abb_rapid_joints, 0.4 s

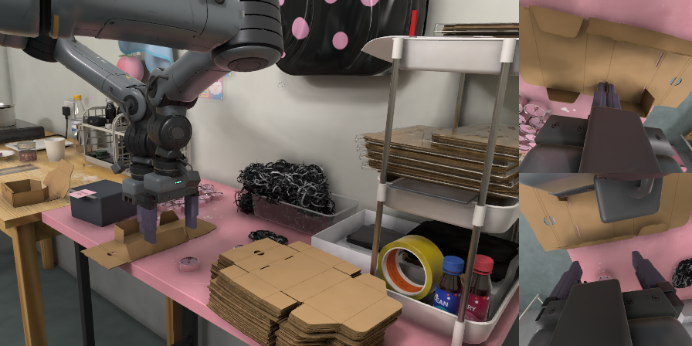R joints 86 21 -109 99 -69 -7 77, 436 -81 56, 1 2 -100, 100 -1 1, 94. L joints 86 10 -117 84 -62 -1 75, 463 41 13, -1 0 -100, -100 1 1, 6. Torso joints 462. Base. Camera -92 -762 415, 74 62 -27, 65 -76 3
T_ROB_R: MoveAbsJ [86.1,21.4,-109.4,99.0,-69.0,-7.0,77.2], vmax, fine, tool0;
T_ROB_R: g_MoveTo 94.0;
T_ROB_L: MoveAbsJ [85.6,9.7,-117.2,84.4,-61.9,-1.3,74.6], vmax, fine, tool0;
T_ROB_L: g_MoveTo 5.6;
Set_torso [462.2];
Set_base [0.0,0.0,0.0];

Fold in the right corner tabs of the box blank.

T_ROB_R: MoveAbsJ [82.4,20.2,-111.3,97.3,-67.2,-10.3,76.7], vmax, fine, tool0;
T_ROB_L: MoveAbsJ [85.2,9.4,-117.5,83.8,-61.7,-1.4,74.5], vmax, fine, tool0;
T_ROB_L: g_MoveTo 6.0;
Set_base [0.0,-0.1,0.0];
